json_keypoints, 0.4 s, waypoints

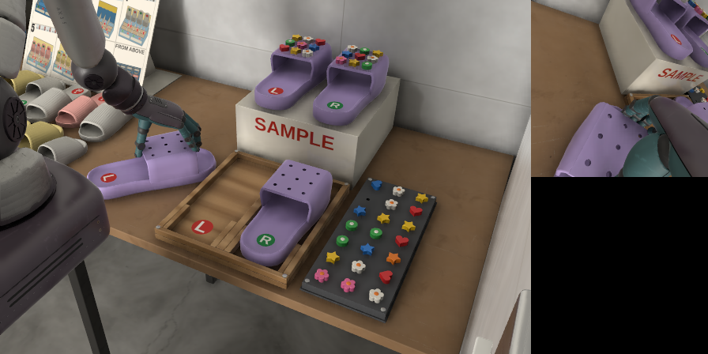R 493 93 52, 4 6 -100, 78 -63 -1, 95, tips 16 -11 123, 21 101 125, 4 98 125, -12 100 121, -28 94 108. Base. Camera -232 -516 656, 71 37 -59, 46 -89 0
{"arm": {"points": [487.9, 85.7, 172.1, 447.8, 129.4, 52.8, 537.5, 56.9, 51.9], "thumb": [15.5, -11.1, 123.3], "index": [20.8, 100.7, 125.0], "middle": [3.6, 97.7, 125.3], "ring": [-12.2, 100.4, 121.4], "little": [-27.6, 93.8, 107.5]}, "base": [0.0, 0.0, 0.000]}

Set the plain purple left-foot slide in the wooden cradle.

{"arm": {"points": [491.1, 77.3, 212.0, 458.3, 115.7, 92.2, 536.4, 52.8, 92.6], "thumb": [15.6, 17.1, 127.2], "index": [20.8, 88.4, 127.1], "middle": [3.8, 87.3, 125.1], "ring": [-12.8, 97.7, 122.3], "little": [-26.8, 94.6, 107.6]}, "base": [0.1, 0.2, 0.000]}
